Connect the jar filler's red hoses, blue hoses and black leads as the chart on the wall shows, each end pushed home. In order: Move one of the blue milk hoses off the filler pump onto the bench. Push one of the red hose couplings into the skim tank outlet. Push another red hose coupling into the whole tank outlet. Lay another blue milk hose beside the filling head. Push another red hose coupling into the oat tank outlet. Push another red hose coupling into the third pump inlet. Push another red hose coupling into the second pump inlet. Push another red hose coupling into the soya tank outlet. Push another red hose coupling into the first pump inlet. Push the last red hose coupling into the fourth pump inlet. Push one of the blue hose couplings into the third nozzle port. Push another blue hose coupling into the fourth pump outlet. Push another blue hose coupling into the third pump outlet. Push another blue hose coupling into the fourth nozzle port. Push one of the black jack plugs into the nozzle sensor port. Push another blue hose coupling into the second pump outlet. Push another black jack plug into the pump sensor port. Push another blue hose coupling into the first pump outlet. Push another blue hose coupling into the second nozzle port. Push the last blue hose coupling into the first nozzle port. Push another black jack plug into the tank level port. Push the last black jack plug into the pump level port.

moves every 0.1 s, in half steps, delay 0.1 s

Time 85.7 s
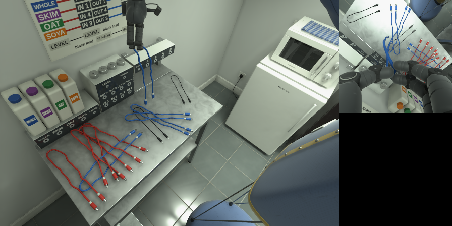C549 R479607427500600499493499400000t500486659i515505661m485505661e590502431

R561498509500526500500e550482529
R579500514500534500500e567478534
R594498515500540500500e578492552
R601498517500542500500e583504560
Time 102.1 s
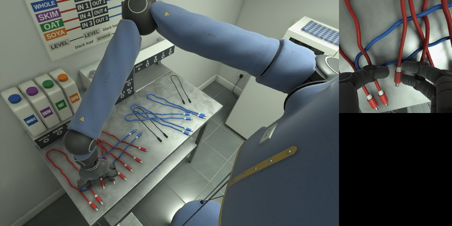C549 R444719331500600502590499544023t500476658i515522660m485522661e486565404

hold
Rt500499501m500500499
hold
Rt500499502
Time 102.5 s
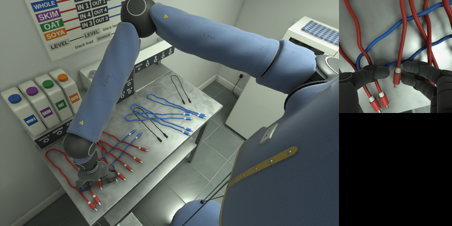C549 R443720331498600504591500541023t500477658i515523659m485522661e486566403

hold
Rt500498502i500498502
R501508496
R501510498t500501501i500500501m500497500
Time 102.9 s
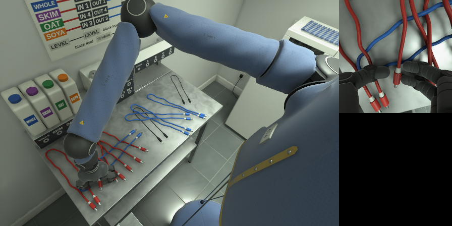C549 R443720331498600504591501541023t500478658i515523659m485522660e486566403

R501512498t500503499i500498500m500497499
R504512499t500507497i500495498m500494497
Rt500511495i500491497m500492496
hold
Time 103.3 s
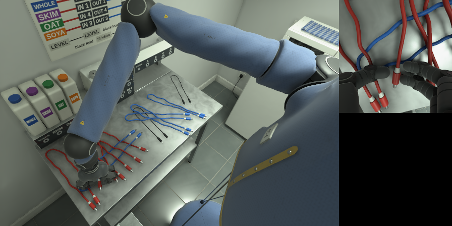C549 R443720331497600504591501541021t500478658i515523659m485519659e486566403

Ri500491498
Rt500507497i500492498m500497499
Ri500492498m500496499
Rt500507497
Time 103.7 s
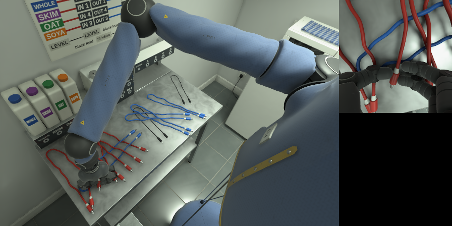C549 R443720331497600504591501541011t500483656i515520658m485515657e486567404

Ri500492499m500495499
Rt500508497
hold
Rt500508497i500492498m500494498
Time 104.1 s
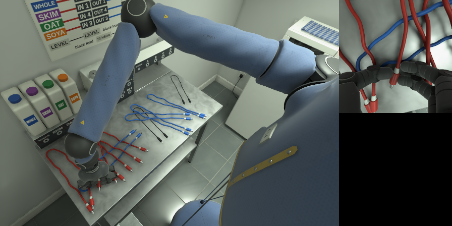C549 R443720331497600504591501541010t500484656i515518658m485514658e486567404

Rt500508497
R503504495i500492498
R503500495t500508496m500493498
Rt500509496
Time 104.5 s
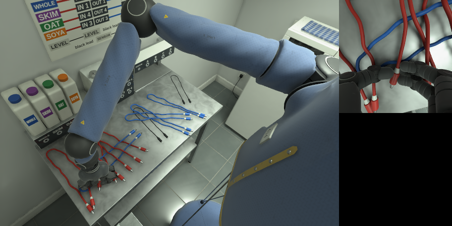C549 R444720331498600504591501540008t500485657i515517658m485514658e486567404

Ri500493498
Rm500492497
Ri500493497
Rt500510495
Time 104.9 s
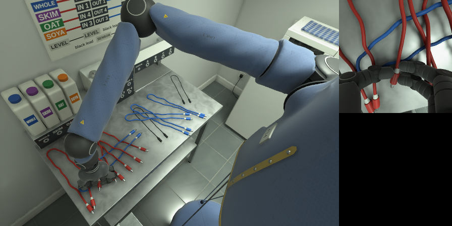C549 R443720331498600503591501541007t500485657i515515658m485514659e486566404

Ri500493497m500491497
hold
hold
hold
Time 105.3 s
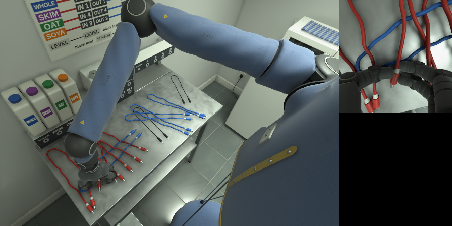C549 R443720331498600503591501541007t500486657i515515659m485514659e486566404

hold
hold
hold
R501480498493500496500e507490517
R498458501486504494500
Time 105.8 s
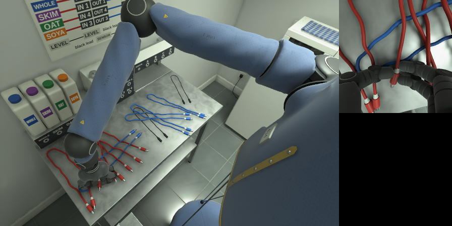C549 R444720331498600503591501541007t500486657i515515659m485514659e486566404

R488448510481524493500
R481452520479544492500
R475460527479558494500
R471464530479564498500
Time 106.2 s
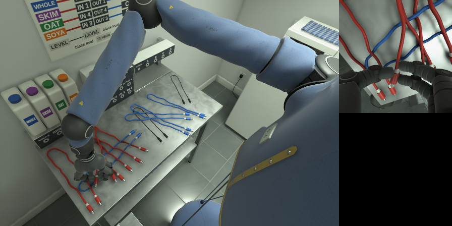C549 R441711333502600490597500524006t500486658i515515659m485514659e491565417

R471468530479566500500e551534591
R473470527482566501500e546532576
R472474525485566505500e543532566
R471478528489568505500
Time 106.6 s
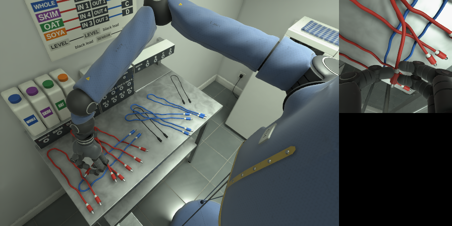C549 R435704339494597477596500474006t500486658i515515659m485514659e502571435

R471486528493568504500
R470488526497570503500
R470494526498570501500e501520504
R466496527500570500500e491514492
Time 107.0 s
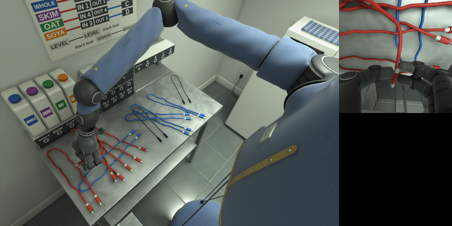C549 R428701346479595479570500429006t500486658i515515659m485514659e507577444

R466500527503568497500e481514479
R466504525503568495500e476516470
R464502526503568495500
R466502527502568493500
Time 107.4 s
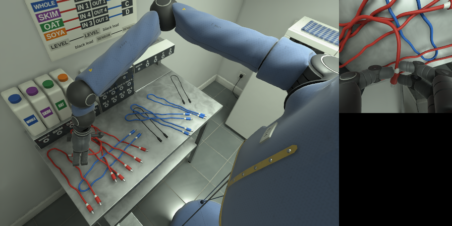C549 R420701353473596492524499403006t500486658i515515659m485514659e505579440

R466502525502568493500
R464504527500570494500
R461508531500566492500e471520452
R457510536499558490500e473518454
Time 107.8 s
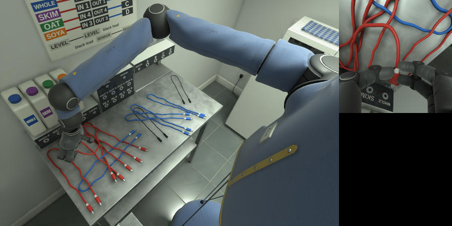C549 R412702360478597505472499404006t500486658i515515659m485514659e499584432

R455520537497536490500e478524461
R459528537495516489500
R462524534493506490500
R471520528495502491500t500510494i500492497m500490496
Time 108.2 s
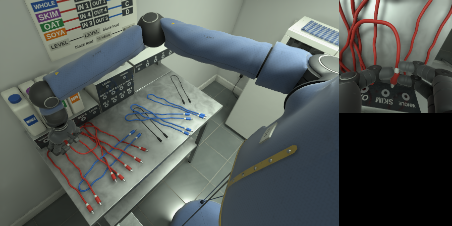C549 R402707369489599508445500417006t500486658i515514659m485514659e495588424

R485510513
R496500501500498500500
hold
hold
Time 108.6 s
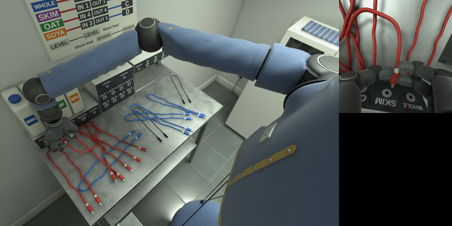C549 R398710372493600505444500417006t500486658i515514659m485514660e493591421

R495502506
R490506514500502500500
R488506516
R488502516
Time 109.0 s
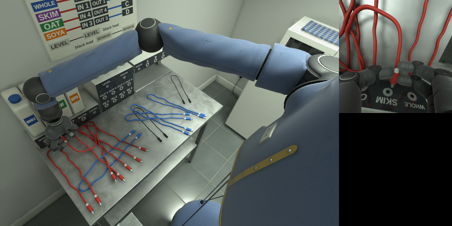C549 R397711374493600505444500417006t500486658i515514659m485514660e493591421

R489502518500502500500
R490504516
R489504512500500500500
R490504507
